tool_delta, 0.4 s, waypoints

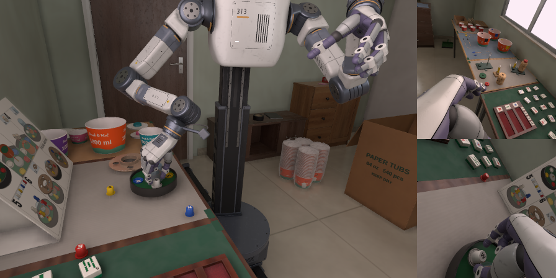R -146 381 638, -13 98 12, -67 0 -74, 18, tips 15 24 124, 16 70 125, 6 44 70, -10 42 64, -22 40 58. L 241 16 489, -71 67 -20, -32 -5 95, 96, tips 15 12 123, 21 -106 124, 4 -106 125, -13 -107 122, -28 -104 102. Base. Camera 1200, 1 36 93, 100 -3 0

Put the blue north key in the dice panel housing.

R571494468501499505501t500499500i500500500m500500503r500499501l501499501 L500500500 B500500500
